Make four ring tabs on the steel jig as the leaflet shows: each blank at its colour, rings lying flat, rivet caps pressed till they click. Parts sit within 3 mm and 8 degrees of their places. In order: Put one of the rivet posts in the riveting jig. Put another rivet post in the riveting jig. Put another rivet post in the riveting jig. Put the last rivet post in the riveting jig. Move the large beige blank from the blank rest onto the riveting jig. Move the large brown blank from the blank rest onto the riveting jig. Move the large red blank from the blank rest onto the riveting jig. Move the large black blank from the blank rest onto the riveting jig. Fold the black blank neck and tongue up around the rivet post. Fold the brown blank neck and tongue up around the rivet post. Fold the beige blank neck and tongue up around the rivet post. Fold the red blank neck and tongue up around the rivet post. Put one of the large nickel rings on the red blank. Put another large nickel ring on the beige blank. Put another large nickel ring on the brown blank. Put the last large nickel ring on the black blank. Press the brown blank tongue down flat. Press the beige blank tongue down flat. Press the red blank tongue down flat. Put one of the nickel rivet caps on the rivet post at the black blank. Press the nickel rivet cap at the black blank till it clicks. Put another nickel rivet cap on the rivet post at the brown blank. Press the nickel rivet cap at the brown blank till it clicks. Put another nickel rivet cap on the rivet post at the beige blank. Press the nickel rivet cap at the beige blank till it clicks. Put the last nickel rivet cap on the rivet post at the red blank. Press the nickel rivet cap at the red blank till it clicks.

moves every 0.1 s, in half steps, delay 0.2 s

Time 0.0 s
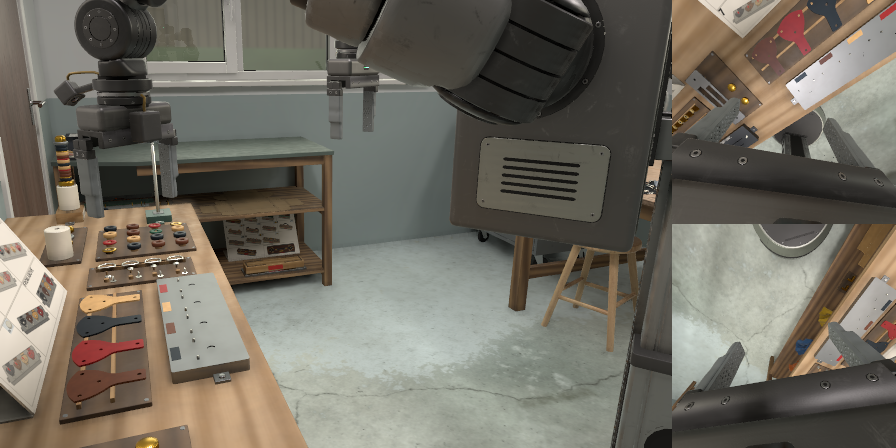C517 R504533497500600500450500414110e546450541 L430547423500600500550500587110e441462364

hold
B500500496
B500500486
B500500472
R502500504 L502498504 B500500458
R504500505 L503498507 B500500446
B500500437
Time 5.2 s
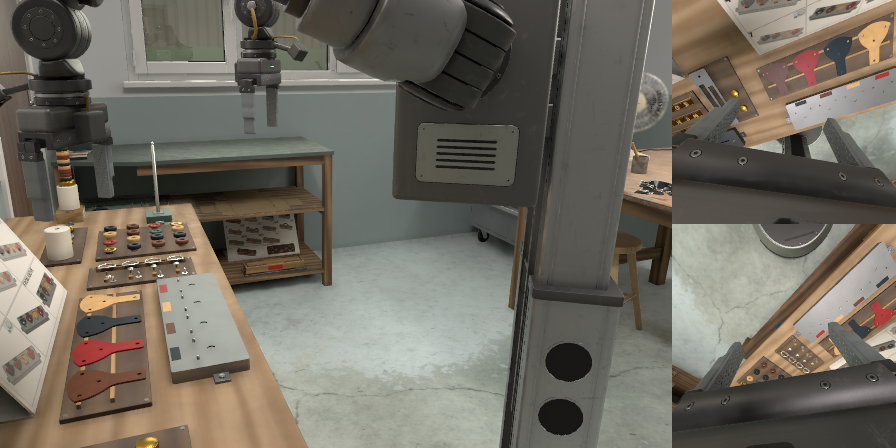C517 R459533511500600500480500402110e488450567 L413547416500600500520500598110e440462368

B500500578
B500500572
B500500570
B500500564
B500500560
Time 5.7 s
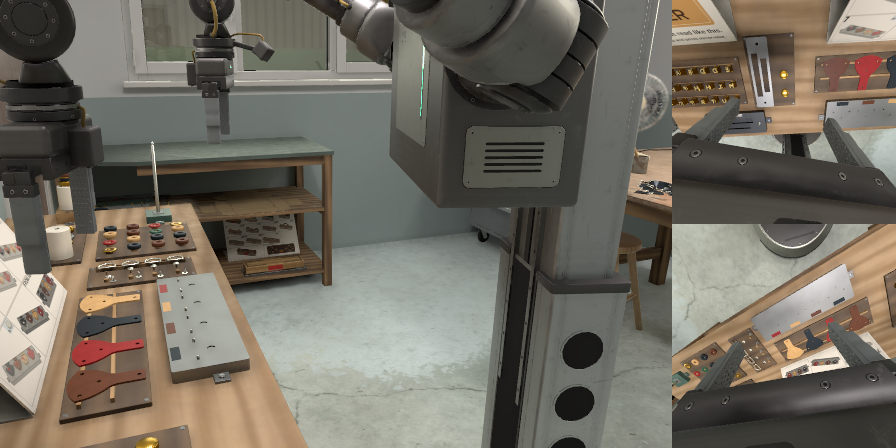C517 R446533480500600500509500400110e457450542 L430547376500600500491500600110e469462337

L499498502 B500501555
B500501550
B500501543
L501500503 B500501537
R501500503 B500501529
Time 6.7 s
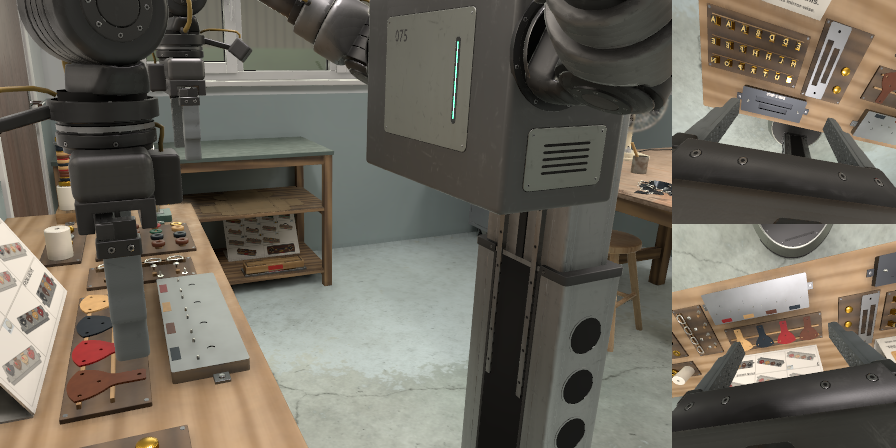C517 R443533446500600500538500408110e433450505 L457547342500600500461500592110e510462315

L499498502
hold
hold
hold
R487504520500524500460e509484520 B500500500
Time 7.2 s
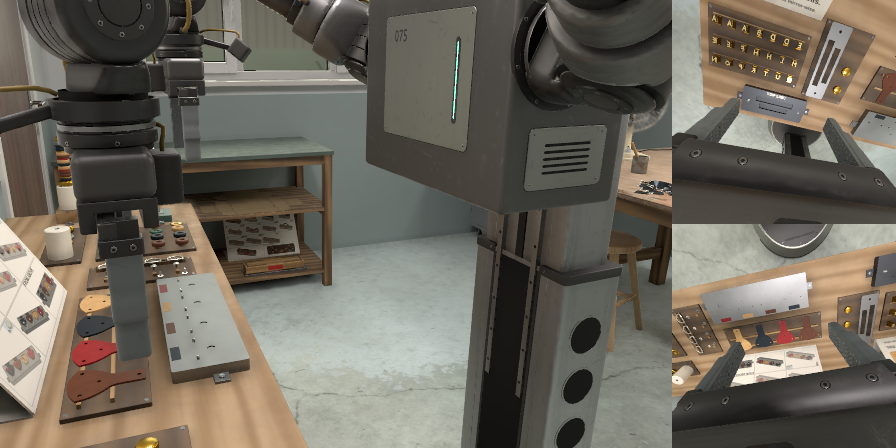C517 R442533445500600500539500408110e432451505 L458547341500600500461500592110e511462315

R471510541500550500460e517472540
R457518560500574500460e510490561
R448528574498590499460e498520573
R442536579498598499460
R439542580499600502460
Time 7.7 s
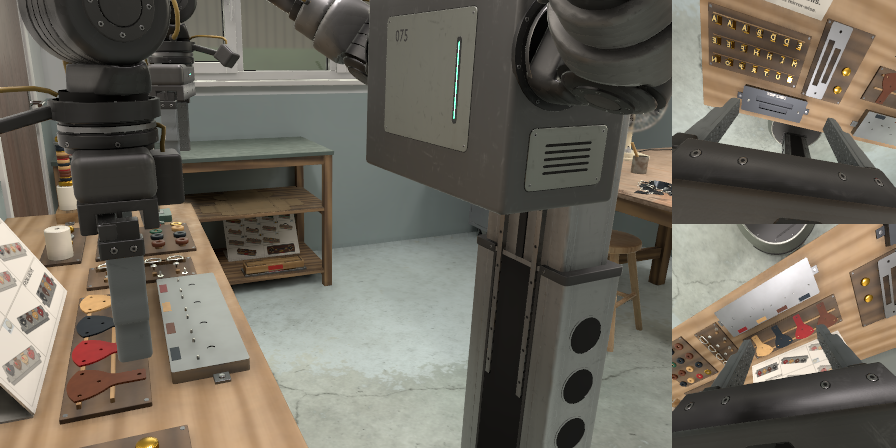C517 R438535452500600500510500401082e434448511 L458547341500600500461500592110e511462315

R441546581502600501461
R444548580502600501500
R445552579500600500500e499546564
R444556580499600502500e503546562
R441558581499600502500
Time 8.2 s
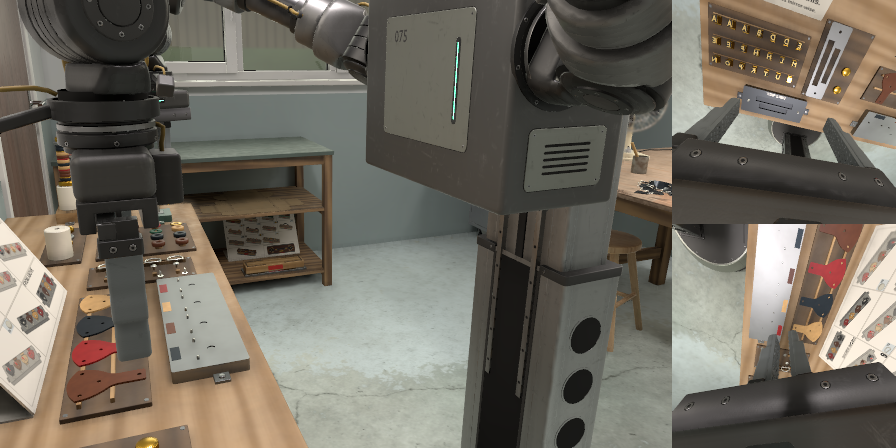C517 R421547474500600500424500435014e432459530 L458547341500600500461500592110e511462315

R441560581500600500500
R442562579500600500500
R443566578502600501500
R443568578502600501500e504546531
R442570579502600501500e503552528
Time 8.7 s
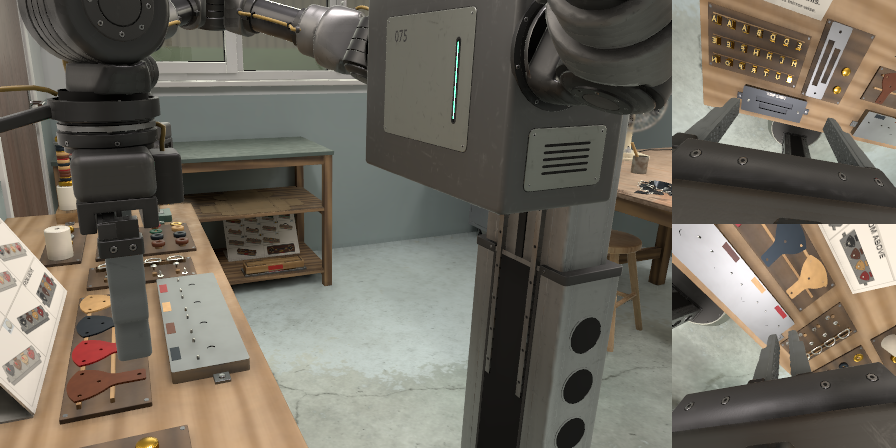C517 R407563495500600499402500518014e433472545 L458547341500600500461500592110e511462315

R440570578499600502500
R444570576499596502500
R455556559501576503500
R470538540502550501500
R484518518502526501500
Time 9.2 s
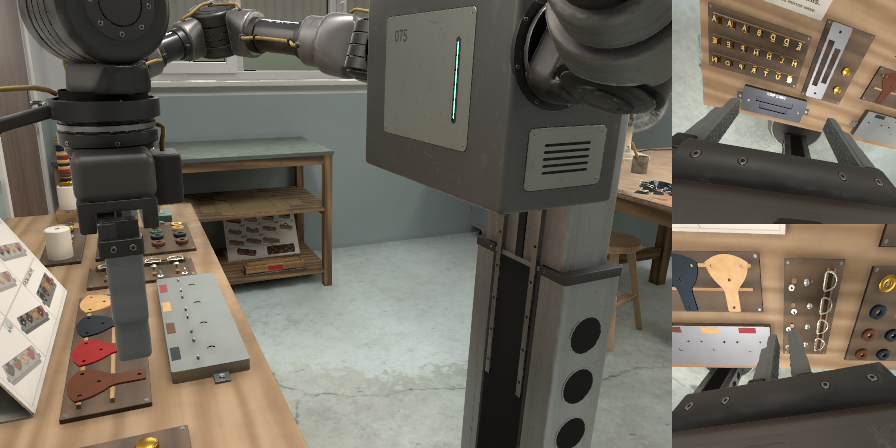C517 R392580514500600500449501586014e434486552 L458547341500600500461500592110e511462315

hold
hold
R500498500499500502500
hold
R500500500
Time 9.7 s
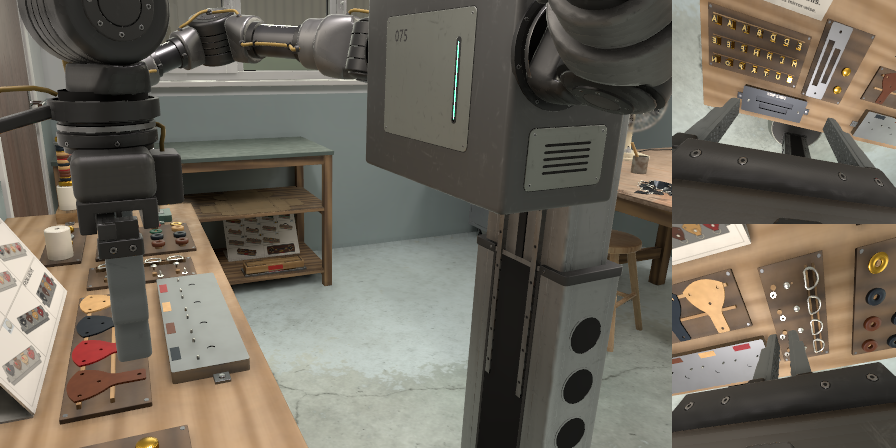C517 R390584518500600500465499594014e434490552 L458547341500600500461500592110e511462315

R504514498
R508540498
R512566500
R513582501
R512578500
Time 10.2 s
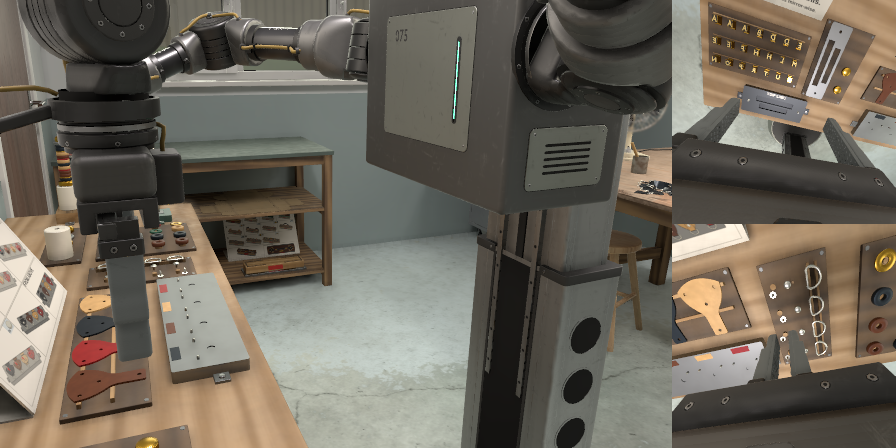C517 R390587518499600500465500594014e434491552 L458547341500600500461500592110e511462315

R510558499498500499500
R507534500
R504518500
hold
R500502500
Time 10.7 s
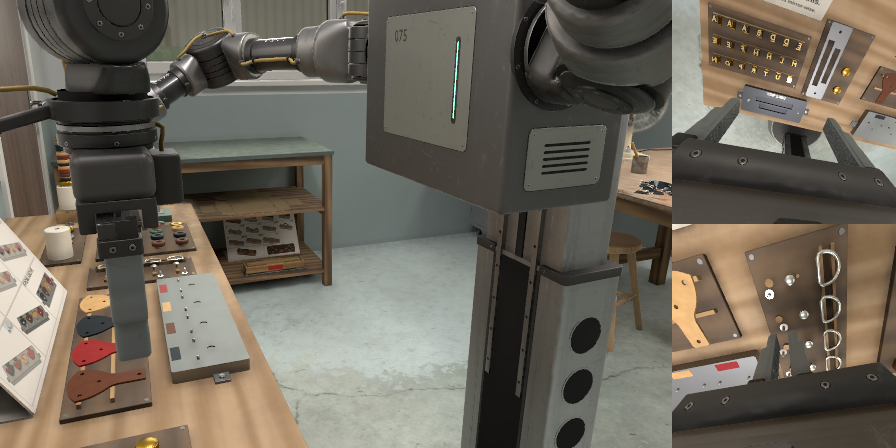C517 R393604518500600500465501594014e433500551 L458547341500600500461500592110e511462315

hold
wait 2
R502512501e494502494
R502526501
R501530498
R501524498
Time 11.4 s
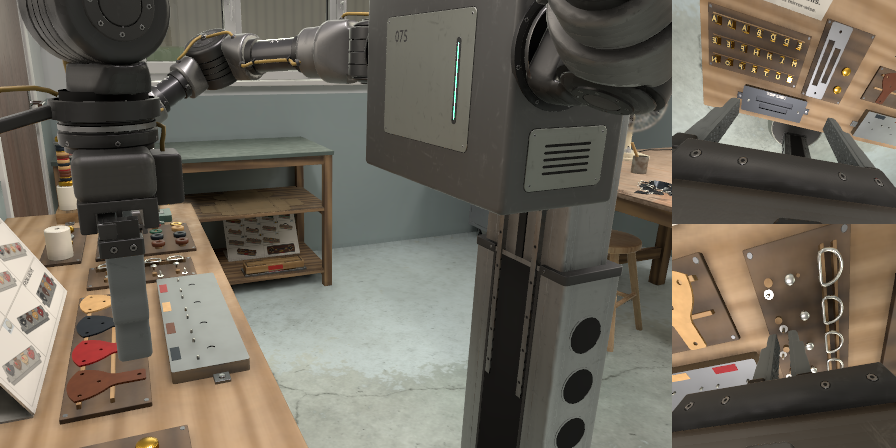C517 R393606518500600500465501594014e432501550 L458547341500600500461500592110e511462315

R498514499
hold
hold
R502500501
R502500501502500501486
hold
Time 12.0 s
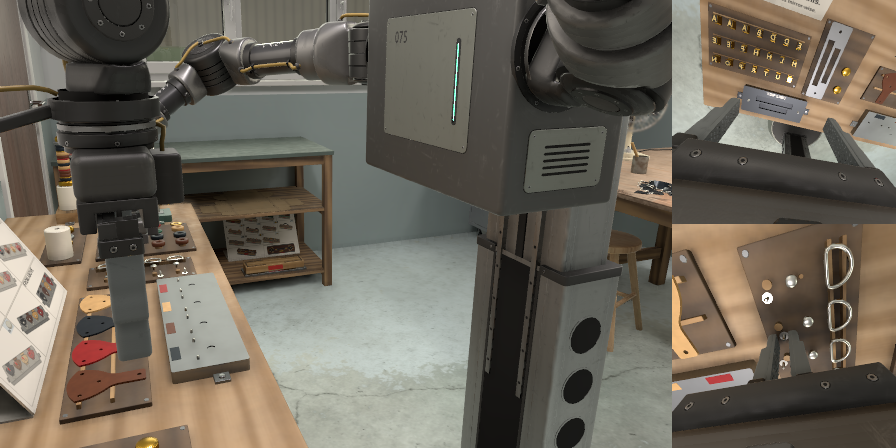C517 R393611518500600499465501594014e432504548 L458547341500600500461500592110e511462315

hold
hold
hold
hold
hold
hold
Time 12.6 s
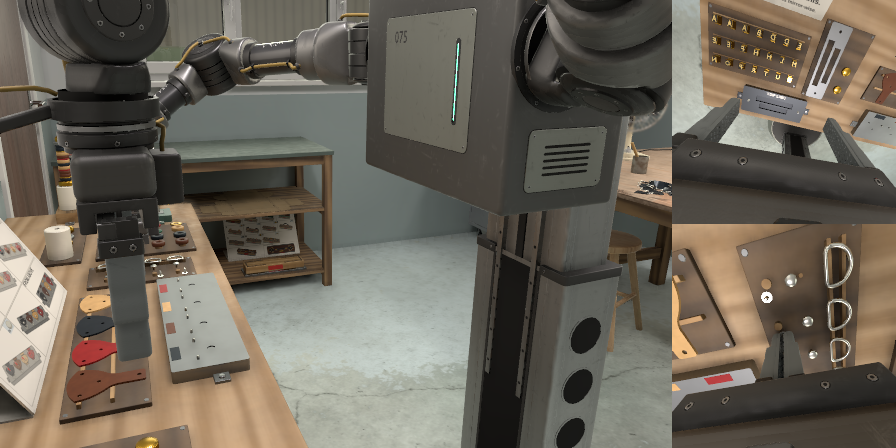C517 R393611518500600500465500594003e432503548 L458547341500600500461500592110e511462315

R500484500
R502470497
R518466476
R534472451
R552478426
R562484411
R568488406e480496461
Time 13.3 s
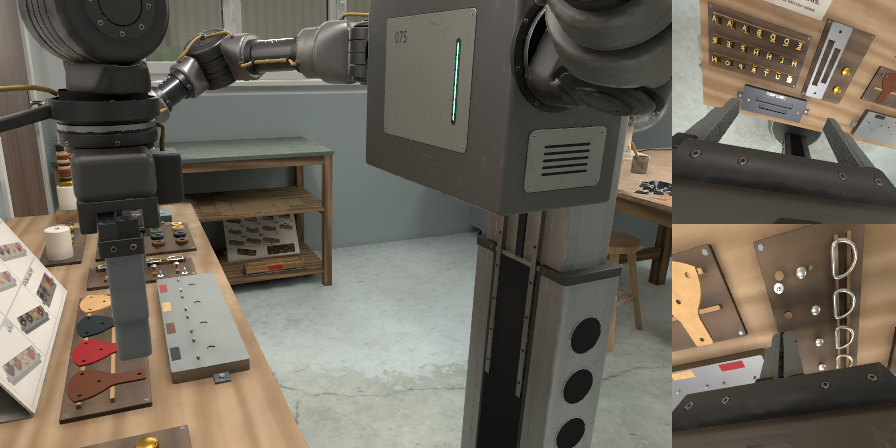C517 R396605514499600500465500594003e432500550 L458547341500600500461500592110e511462315

R569490407e478492453
R569490404
R569494404
R568498406
R569500404
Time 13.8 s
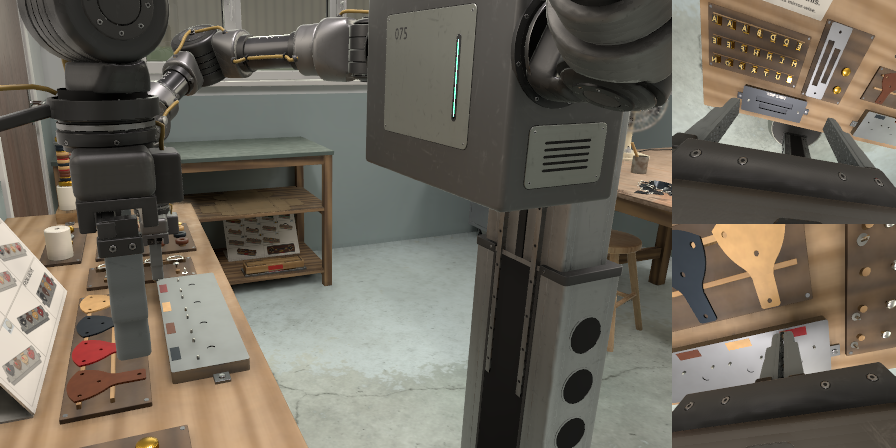C517 R411602493499600500465499594003e427499539 L458547341500600500461500592110e511462315

R569502404e477510409
R569502404e481510400
R569504404e486512396
R569506404e493516393
R569510407e499518390
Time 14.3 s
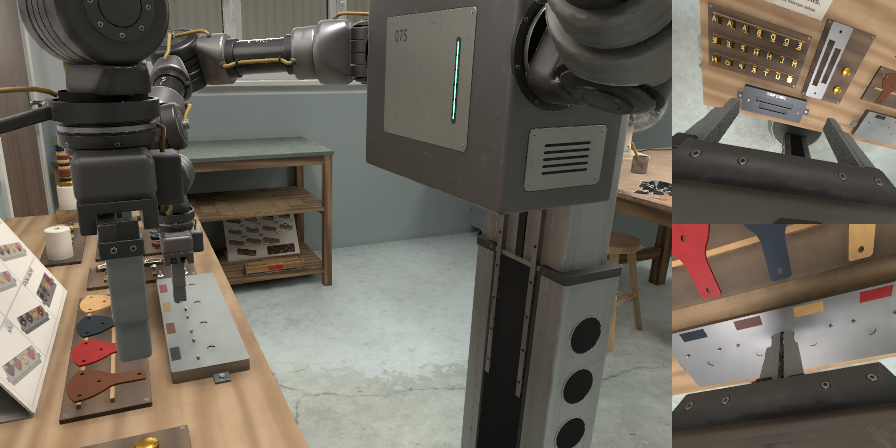C517 R428602469499600500465500594003e421502518 L458547341500600500461500592110e511462315

R565512411e506522394
R551510428e508518417
R537506450e508512443
R520502472e505506470
R510502488e503502485
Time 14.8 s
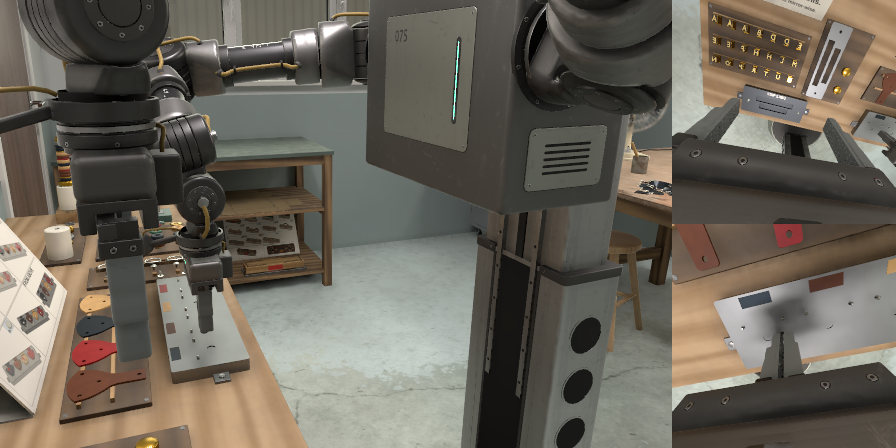C517 R446604444500600500465500594003e422507491 L458547341500600500461500592110e511462315

R502502497498500499500e500496496
Re500498500
R500498500
hold
hold
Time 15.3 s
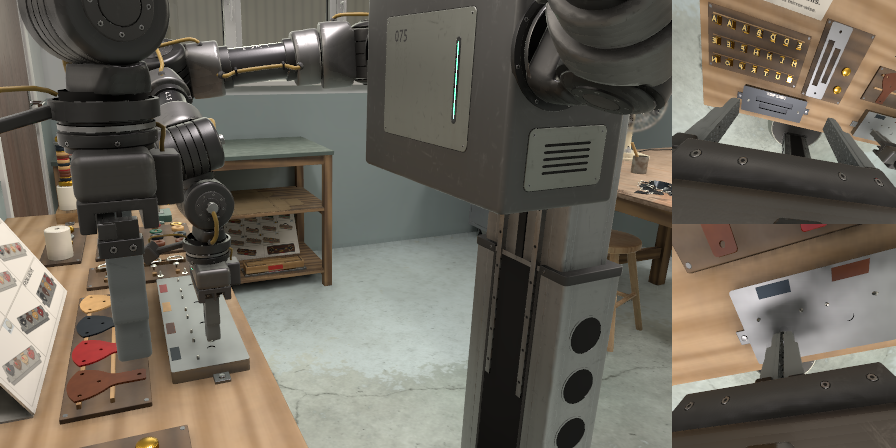C517 R449605440500600500465500594003e422507487 L458547341500600500461500592110e511462315

R499508502
R499518502
R500520500
R500514500
R500508500
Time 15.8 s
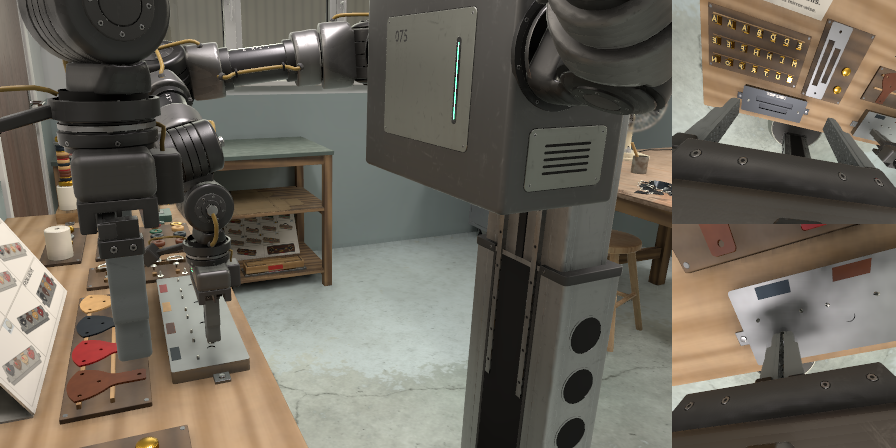C517 R449606440500600500465500594003e423509487 L458547341500600500461500592110e511462315

hold
hold
hold
R500500500500500500511
hold
hold
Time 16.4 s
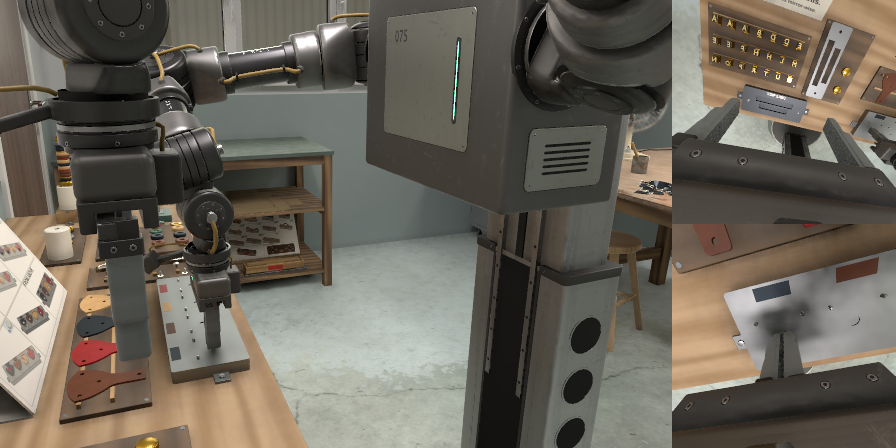C517 R449608440500600500465500594003e423510487 L458547341500600500461500592110e511462315

hold
R502494501
R502480501
R490472512
R469472533
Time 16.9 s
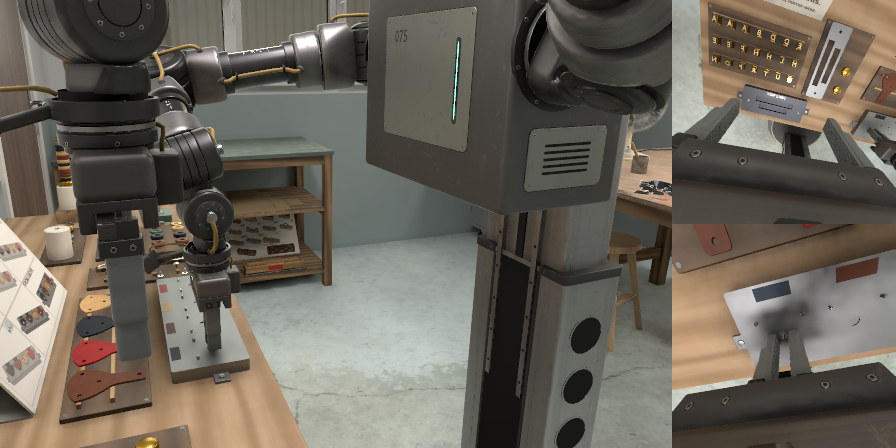C517 R449608440500600500465500594014e423510487 L458547341500600500461500592110e511462315

R447480556
R431486574
R422490588
R419490588
R420492587e507476597
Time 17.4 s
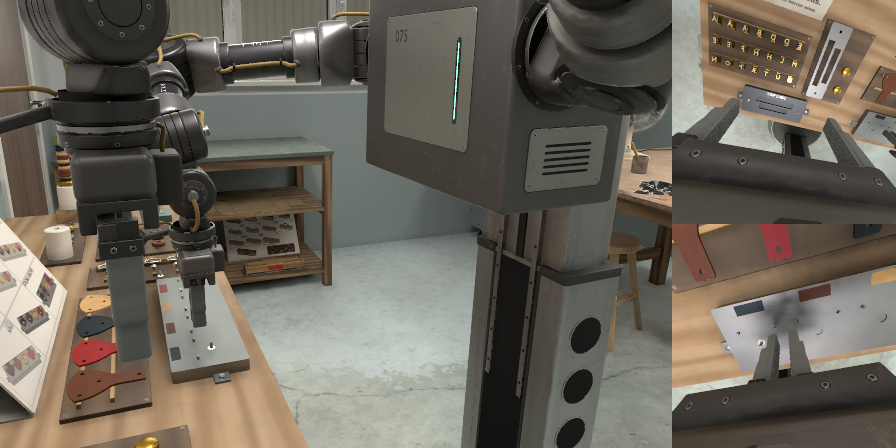C517 R440602450500600500465500594014e421505500 L458547341500600500461500592110e511462315

R420494587502500501500
R418498590
R417500589
R418502590
R420504587
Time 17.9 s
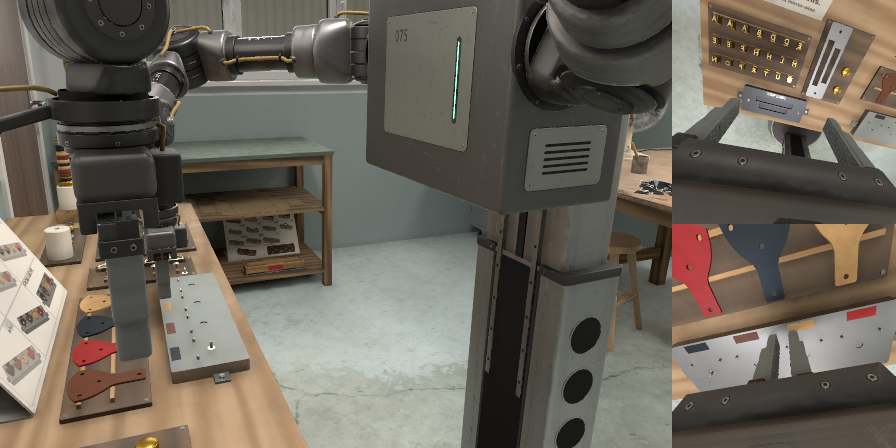C517 R419600472500600500465500594014e423500524 L458547341500600500461500592110e511462315

R420506587e512496544
R420508587e510496533
R419510588e508502524
R419512588e505508515
R431514577e501506503
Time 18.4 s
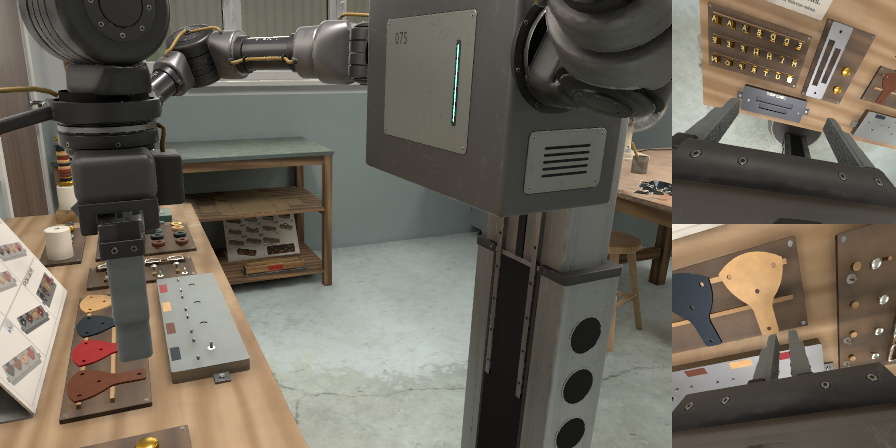C517 R399602495500600500465500594014e426499538 L458547341500600500461500592110e511463315

R448508555e499504497
R467504533e499508497
R482502517e499506497
R493502507
hold
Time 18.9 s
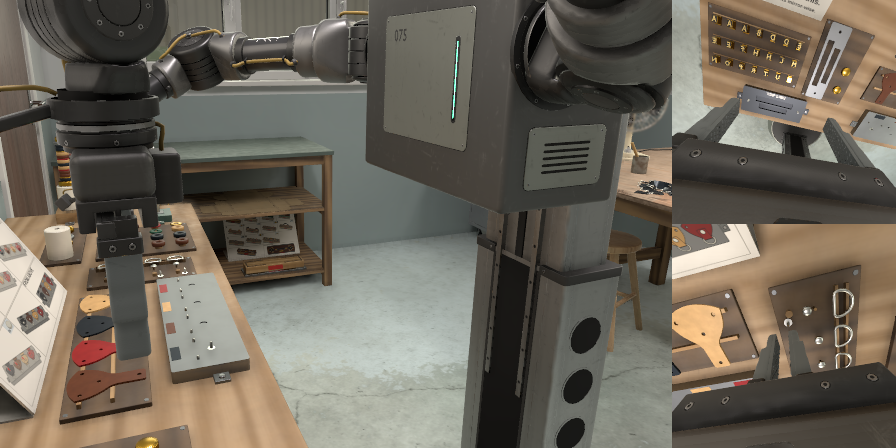C517 R383604511500600500465500594014e427501539 L458547341500600500461500592110e511462315

hold
hold
R500512500
R500526500
R502530501
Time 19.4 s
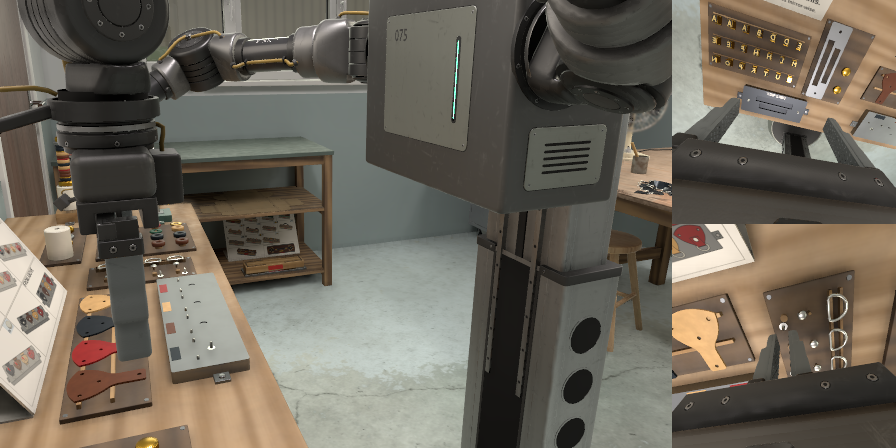C517 R382605512500600500465500594014e427501539 L458547341500600500461500592110e511462315

R500524500
R500514500
R500506500
hold
hold
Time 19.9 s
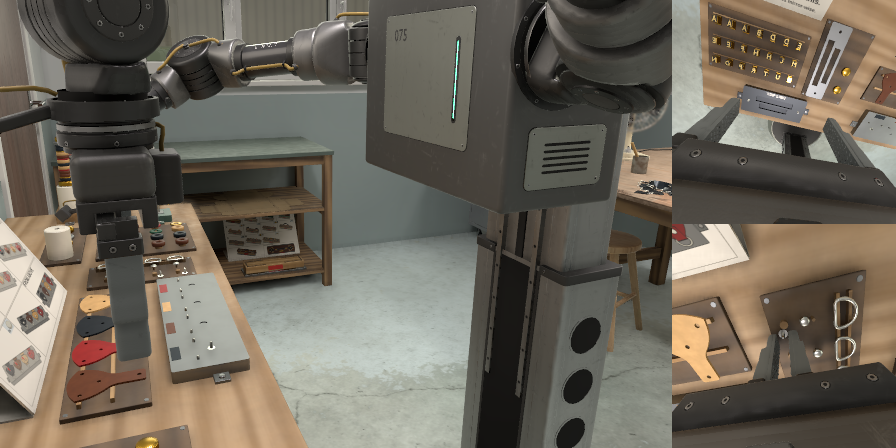C517 R382610512500600500465500594014e427505537 L458547341500600500461500592110e511462315

R500500500500500500486
hold
hold
hold
hold
hold
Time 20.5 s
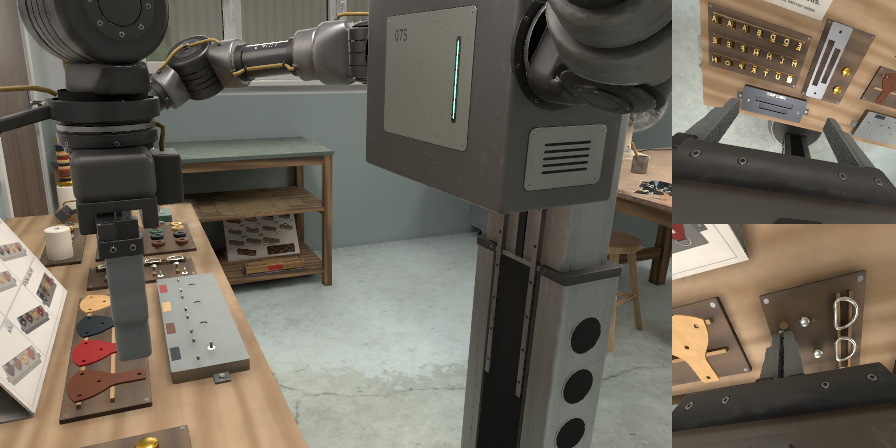C517 R383611512500600500465500594003e427505537 L458547341500600500461500592110e511462315

R500484500
R504468498
R521464482
R542470465
R562478445
R575482434
R581488429
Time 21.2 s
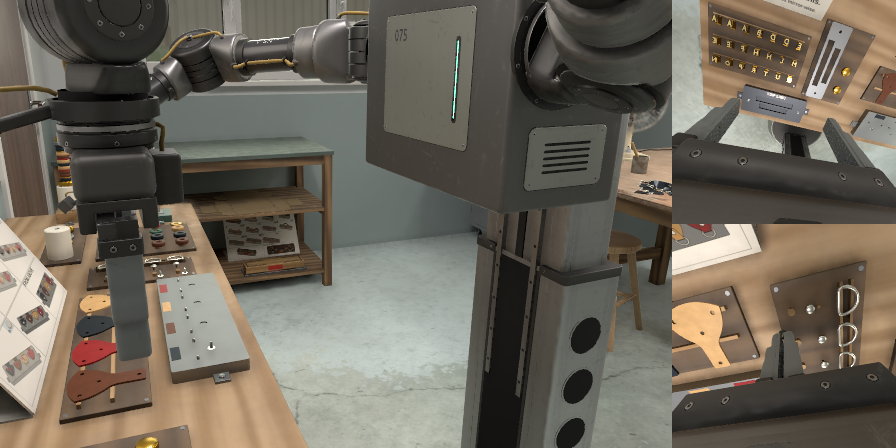C517 R386605509499600500465500594003e428501540 L458547341500600500461500592110e511462315

R581490429e496492488
R584492425e490494475
R584494428e487498468 Le500498500
R584500428e485506457
R583504430
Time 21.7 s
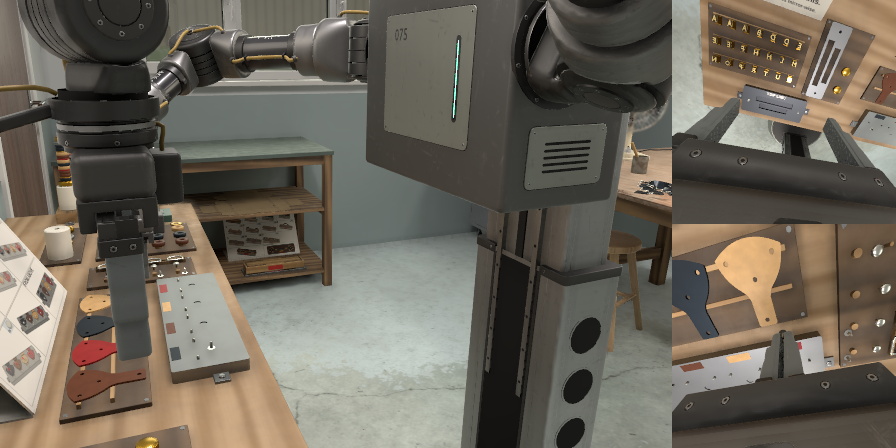C517 R406601491499600500465499594003e427499538 L458547341500600500461500592110e511462315

R583504427
R584508425
R583510427
R579512432
R562510447e491512432
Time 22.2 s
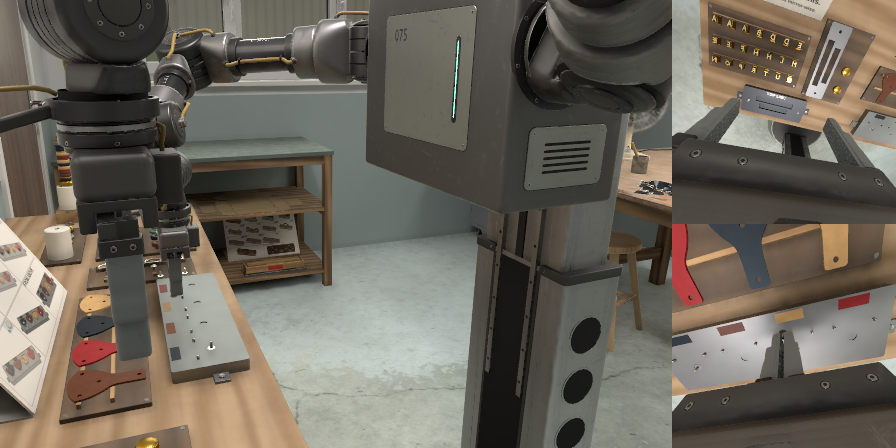C517 R427602473499600500465500594003e423502525 L458547341500600500461500592110e511462315

R542506465
R522502481
R511502490
hold
hold
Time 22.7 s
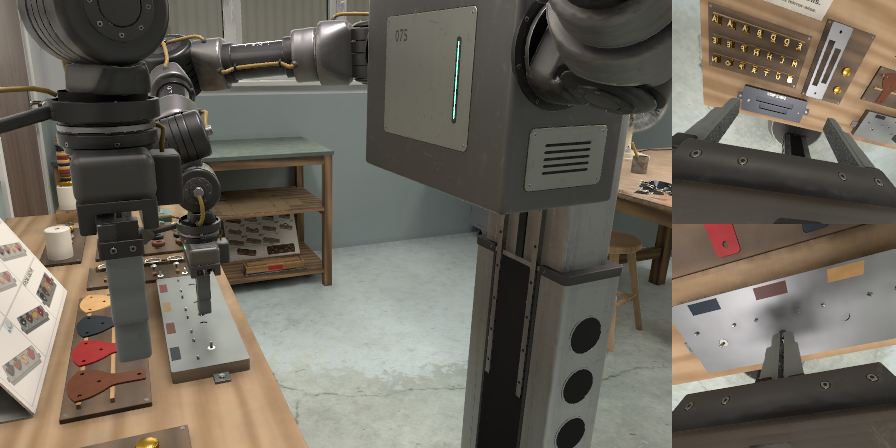C517 R441604461500600500465500594003e421505510 L458547341500600500461500592110e511462315

hold
R500508500
R500518500
R501520503
R499514502
R500508500
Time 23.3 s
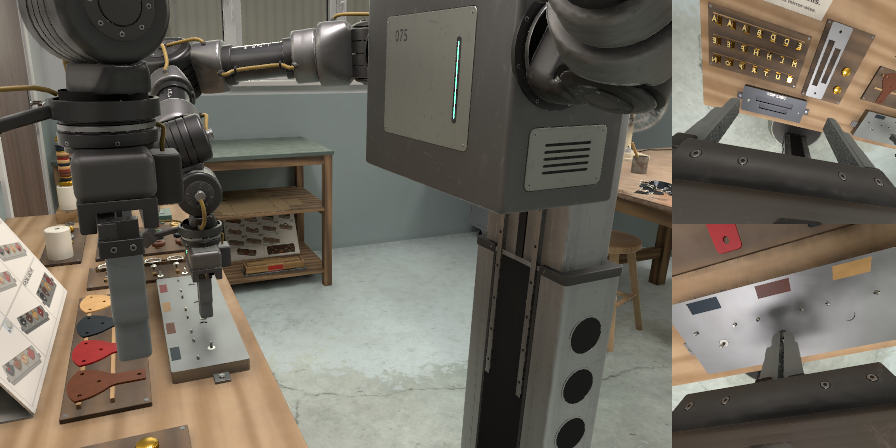C517 R442606460500600500465500594003e421507509 L458547341500600500461500592110e511462315

hold
R500502500
hold
hold
hold
R500500500500500500511
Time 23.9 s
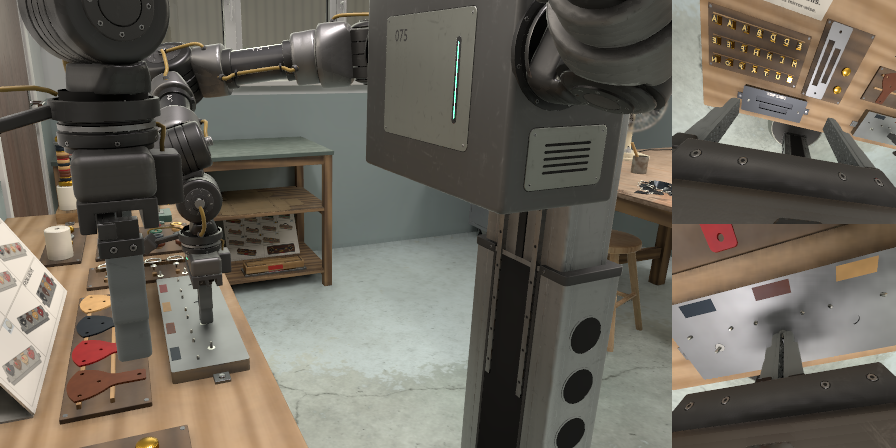C517 R441608461500600500465500594003e421509509 L458547341500600500461500592110e511462315

hold
hold
hold
R502492501
R502480501
R494472513
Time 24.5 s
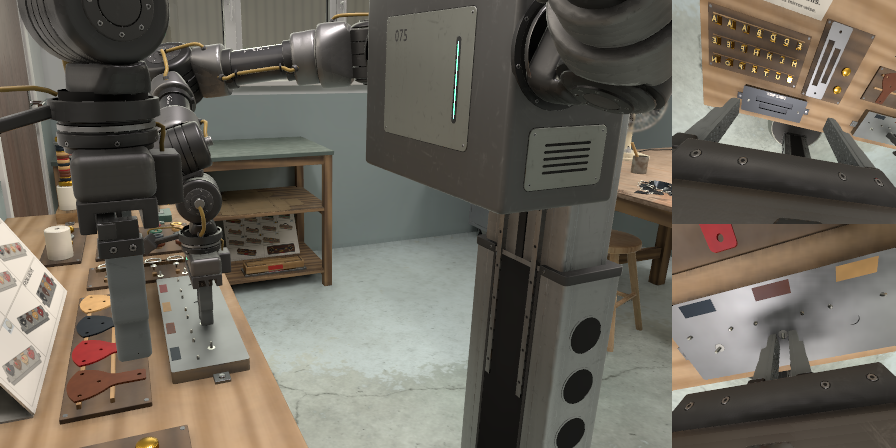C517 R441608461500600500465500594014e421509509 L458547341500600500461500592110e511462315

R486472536
R475478565
R467484588
R459488600
R458490606e531478615
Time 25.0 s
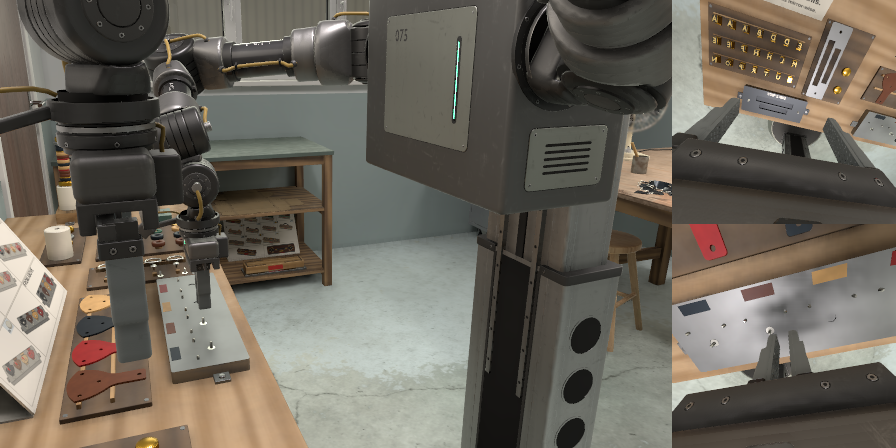C517 R439603467500600500465500594014e422504518 L458547341500600500461500592110e511462315

R461494606e538484608
R460498603e543488604
R460504603e546496591
R459508604e547494585
R458512602
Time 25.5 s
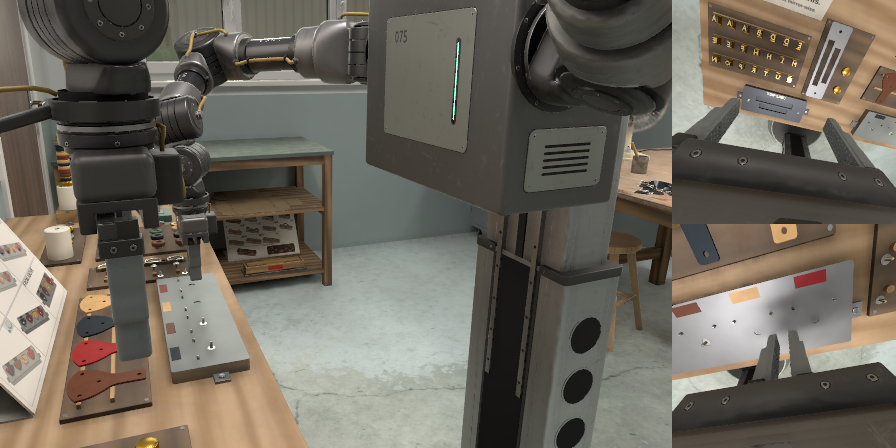C517 R429601493500600500465500594014e430500545 L458547341500600500461500592110e511462315

R458514602
R465514587
R476512563
R485508538
R491504521
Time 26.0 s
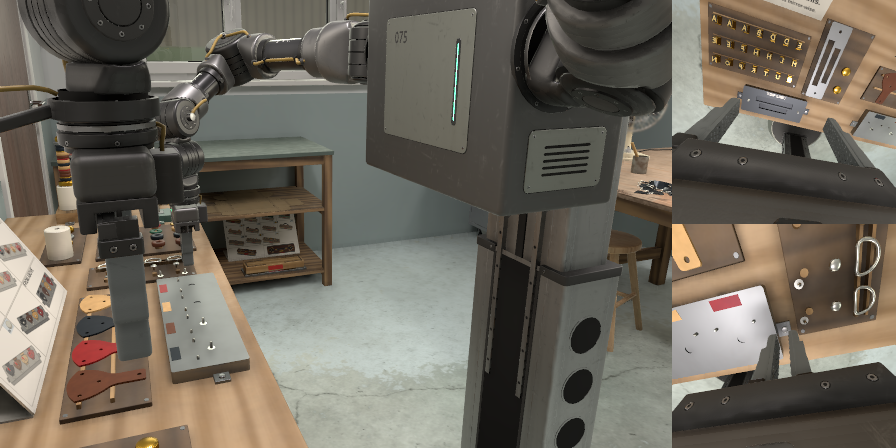C517 R419604518500600500465500594014e441500564 L458547341500600500461500592110e511462315

R496500509
hold
hold
hold
R501514498
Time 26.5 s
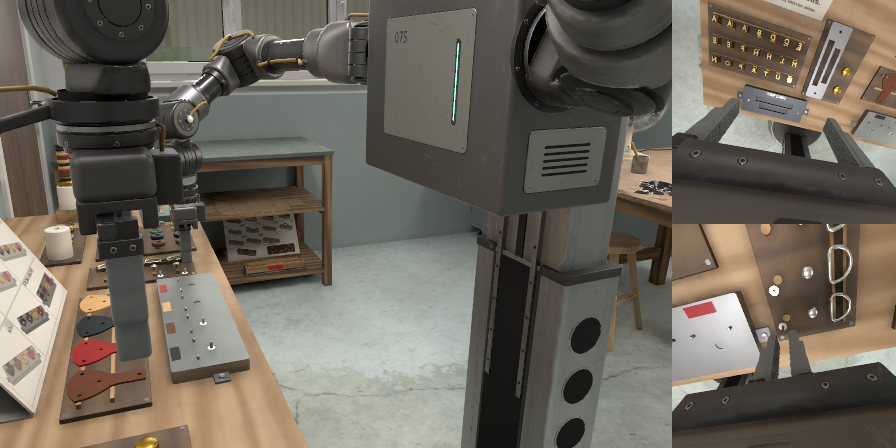C517 R417605524500600500465500594014e444501566 L458547341500600500461500592110e511462315

R501526498
R500530500
R499524502
R500514500
hold
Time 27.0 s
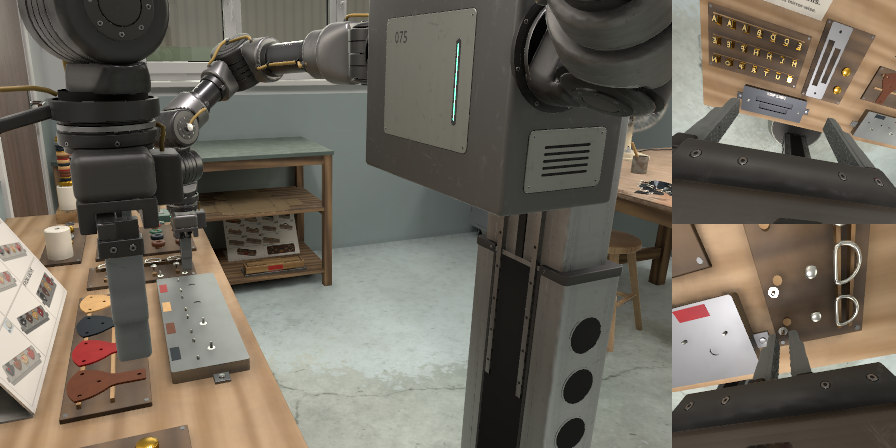C517 R417609524500600500465500594014e443503565 L458547341500600500461500592110e511462315

R500502500
R500500500500500500486
hold
hold
hold
hold
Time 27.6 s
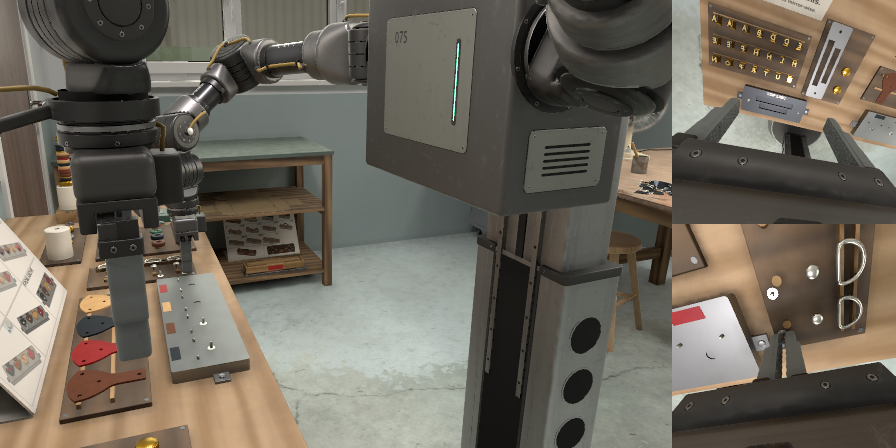C517 R417611524500600500465500594007e443503565 L458547341500600500461500592110e511462315

hold
R500484500
R503470495e502482504
R512464474e494482494
R521468449e482486479
R531476422e468490461
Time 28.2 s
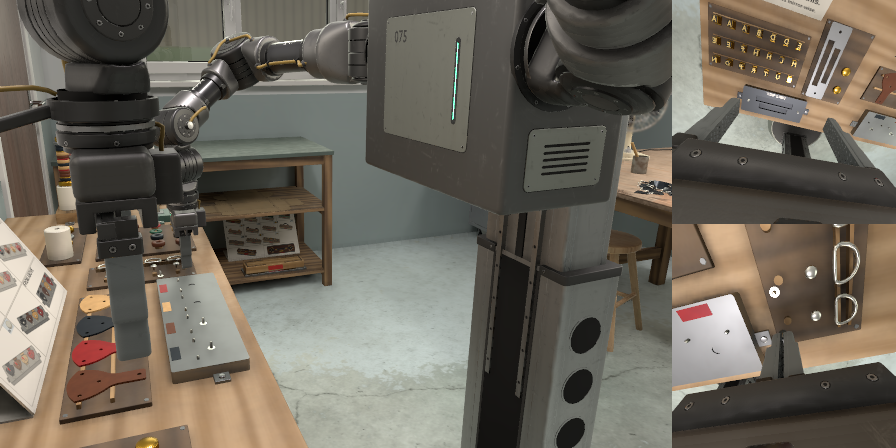C517 R417607523500600500465500594003e443502565 L458547341500600500461500592110e511462315

R538482403
R541490396
R542498394
R543506397
R541510403e457514408
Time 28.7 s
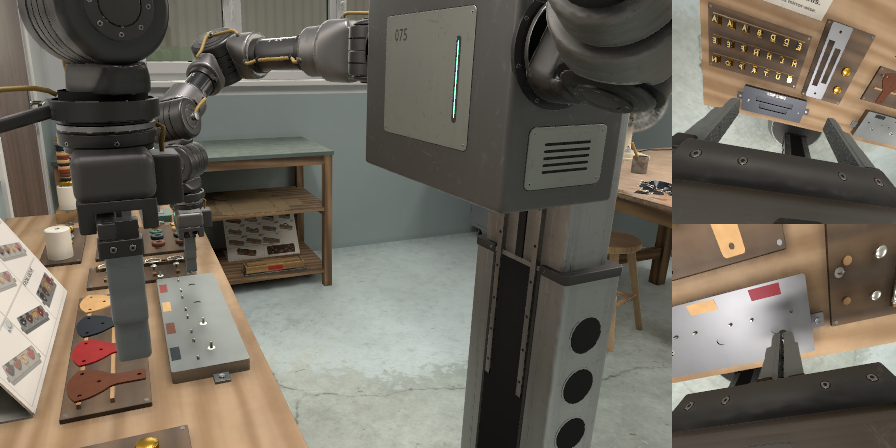C517 R425602502500600500465500594003e435500555 L458547341500600500461500592110e511462315

R533510423e468510425
R522508447e480508447
R512504470
R506502487
R502500497
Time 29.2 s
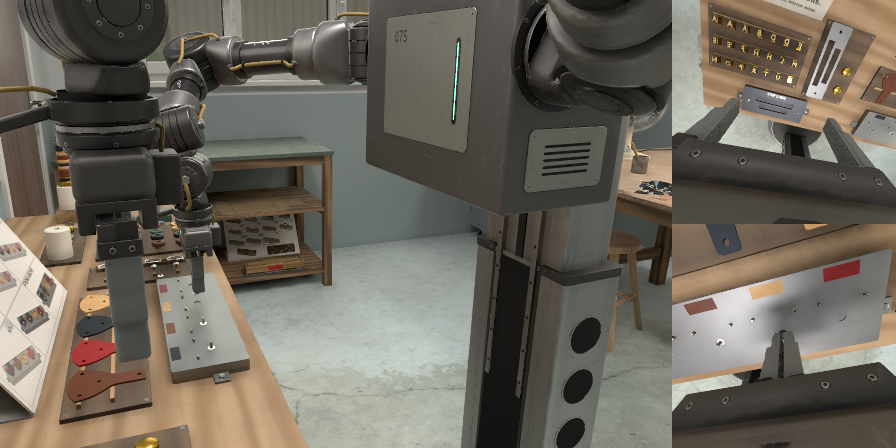C517 R433604482500600500465500594003e426503534 L458547341500600500461500592110e511462315

hold
hold
R500510500
R500518500
R500518500
R500512500
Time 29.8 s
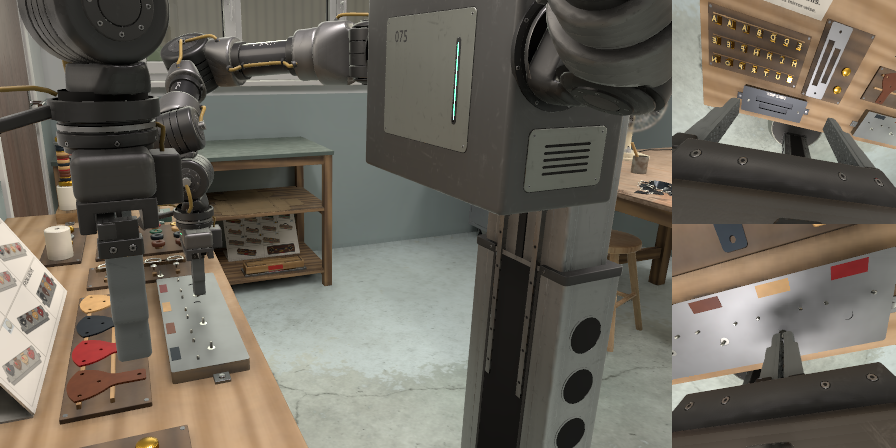C517 R434605481500600500465500594003e425504532 L458547341500600500461500592110e511462315

R500508500
R500506500
hold
hold
hold
